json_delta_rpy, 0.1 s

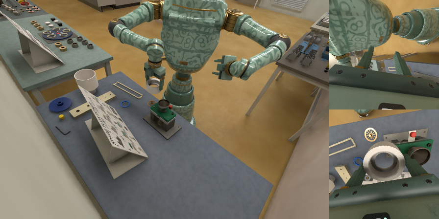R 469 -117 235, 0 0 -100, 43 90 0, 91. L 366 191 353, -76 -43 -49, 50 10 -86, 50. Base. Camera 1162 80 792, -68 -12 -73, -25 97 7

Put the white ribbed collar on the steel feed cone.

{"right": {"position": {"x": 11.6, "y": 13.3, "z": 11.1}, "rotation": {"roll": -0.4, "pitch": 0.2, "yaw": 6.0}, "grip": 0.73}, "left": {"position": {"x": -3.6, "y": -11.2, "z": 2.1}, "rotation": {"roll": 3.1, "pitch": 11.3, "yaw": 3.5}}}
